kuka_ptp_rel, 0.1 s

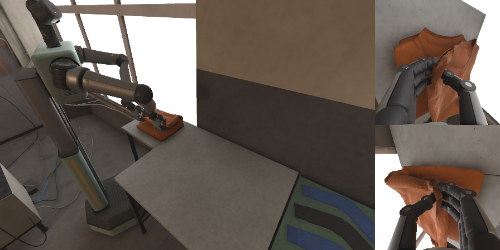R joints 74 35 -123 99 -20 -34 -67, 539 -122 101, 45 21 -87, -79 -35 -50, 3, tips 0 -8 143, 23 8 145, 0 13 147, -23 9 145. L joints 76 5 -130 101 -71 -47 39, 443 94 100, 46 19 -87, 79 35 50, 5, tips 0 8 143, 23 -10 145, 0 -14 147, -23 -10 145. Torso joints 934. Base. Camera 178 -1197 924, 38 71 -59, 87 -49 -4

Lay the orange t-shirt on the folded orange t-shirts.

R: PTP_REL {A1 -0.33, A2 0.26, A3 -0.34, A4 0.08, A5 0.76, A6 -0.15, A7 -0.51}
R: GRIP(0.0)
L: PTP_REL {A1 -0.43, A2 -0.36, A3 -0.03, A4 -0.17, A5 -0.31, A6 -0.21, A7 0.48}
L: GRIP(0.0)
